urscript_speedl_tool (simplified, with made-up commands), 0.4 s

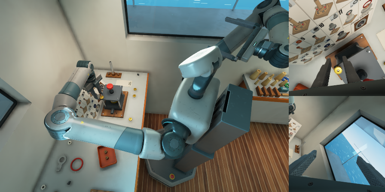R 344 377 607, -71 8 70, 48 -67 57, 128. L -319 792 555, 0 100 0, 50 0 86, 36. Base. Camera 1783, 0 82 57, 100 0 0

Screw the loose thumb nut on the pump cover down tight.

right: speedl(in_tool([0.000, 0.000, 0.000, 0.00, 0.00, 0.00]), a=5)
right: rq_move(0)
left: speedl(in_tool([-0.046, -0.001, 0.000, 0.00, 0.00, 0.00]), a=5)
left: rq_move(183)
set_base([0.000, 0.000, 0.000])
